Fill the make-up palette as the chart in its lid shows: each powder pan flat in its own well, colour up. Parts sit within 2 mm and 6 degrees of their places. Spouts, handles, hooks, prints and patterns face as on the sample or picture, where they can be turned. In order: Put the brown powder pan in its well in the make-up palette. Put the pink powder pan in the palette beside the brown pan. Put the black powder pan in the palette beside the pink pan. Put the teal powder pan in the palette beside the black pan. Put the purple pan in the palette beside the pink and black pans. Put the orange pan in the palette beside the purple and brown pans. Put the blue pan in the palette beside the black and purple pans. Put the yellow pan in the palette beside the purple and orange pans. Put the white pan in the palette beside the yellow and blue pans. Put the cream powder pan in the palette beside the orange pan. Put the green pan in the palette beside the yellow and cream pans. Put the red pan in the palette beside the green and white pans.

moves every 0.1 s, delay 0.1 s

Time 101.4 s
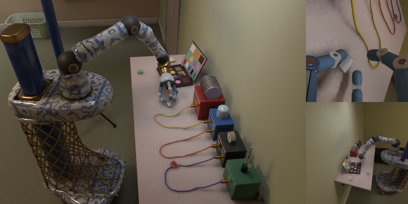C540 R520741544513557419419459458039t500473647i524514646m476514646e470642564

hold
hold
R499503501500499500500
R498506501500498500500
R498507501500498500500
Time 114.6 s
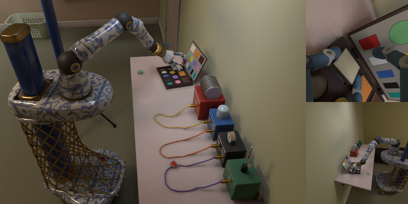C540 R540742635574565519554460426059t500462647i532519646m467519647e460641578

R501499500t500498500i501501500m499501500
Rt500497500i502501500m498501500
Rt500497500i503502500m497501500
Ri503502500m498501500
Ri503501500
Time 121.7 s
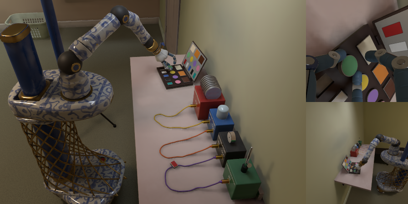C540 R526743634561578516560468427036t500472646i520512645m477514646e456634579

R502500500502500497500i501501500m502497499
R501500500502500496500t500502500i501501501m501498500
R500499500501500497500t500501500i501500500m500499500
Rt500499500m499500500
Ri501500500m499500500
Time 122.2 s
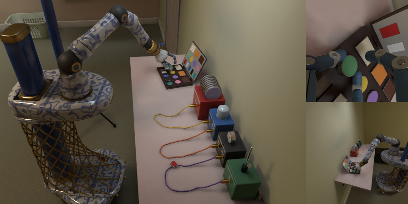C540 R527742634564575517559467426038t500471647i521512645m476515647e455634580

Rt500498500i502501500m499501500
Rt500497500i502502500m498501500
Ri502502500
Rt500499500i504503501m498501500
R500499500t500499500i505503501m498501500
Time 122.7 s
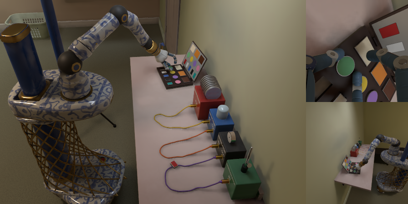C540 R527742634564575517558467426043t500468647i523513645m474516647e455634580

R500498500t500499500i505503501m497501500
R500497500i504502501
R500497500
hold
hold
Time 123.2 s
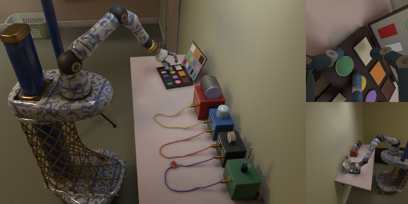C540 R527741634564575517558467426050t500467647i528517647m471517647e454633580

hold
R499493494500501499500t500505500i496497500m505497500
R499487486500503499500
R498485472500506499500t500502500i498499500m502499500
R498486460499509499500t500504499i494497498m505497498
R498490452499510498500t500501500i499500500m501499500
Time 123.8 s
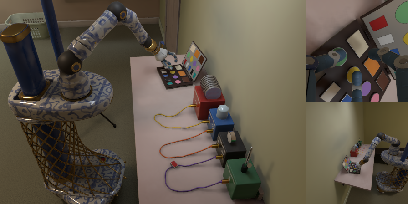C540 R527737628566574514555466423042t500471647i526514647m475515647e453628577

R497493447499511498500t500504499i496498499m505497499
R497495446499512498500t500500501i501501501m500500501
R498497446499512498500
R498498447498512498500t500499500
R497499446498512498500m499501500
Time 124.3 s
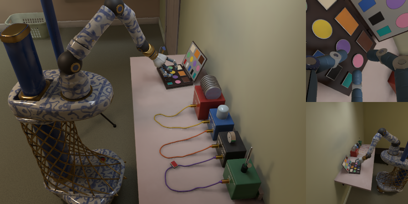C540 R526733599570571500537464414037t500473647i523514646m477513647e452618569

R497499446499512498500
R498500445499512498500
R498500447498511498500
R497500446498511499500
R497500446499512498500
